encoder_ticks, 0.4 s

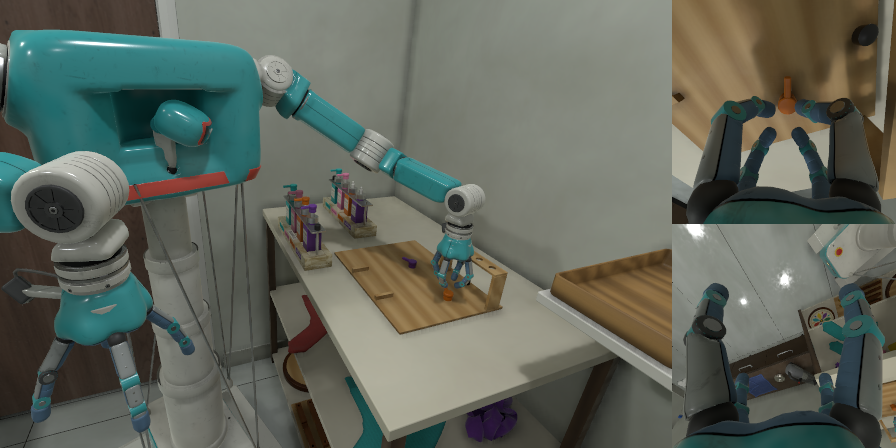R joints 68 46 -69 92 -100 86 148, 485 -202 215, 0 0 -100, 0 100 0, 126, tips 0 -73 123, 72 0 123, 0 72 123, -72 0 123. L joints 31 49 -27 60 57 -81 -84, 478 510 63, 0 0 -100, -8 100 0, 31, tips 0 24 122, 21 0 121, 0 -21 122, -21 0 122. Torso joints 582. Base. Camera 867 -232 542, -68 62 -40, 66 75 4
2821,2573,1267,3092,909,3023,3731,126,0,-73,123,72,0,123,0,72,123,-72,0,123,2404,2601,1746,2726,2696,1126,1091,31,0,24,122,21,0,121,0,-21,122,-21,0,122,582,0,0,2048

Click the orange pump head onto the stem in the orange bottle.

2821,2573,1267,3092,909,3023,3731,126,0,-73,123,72,0,123,0,72,123,-72,0,123,2413,2582,1738,2677,2690,1152,1062,38,0,26,124,26,0,123,0,-26,124,-26,0,124,582,0,0,2048
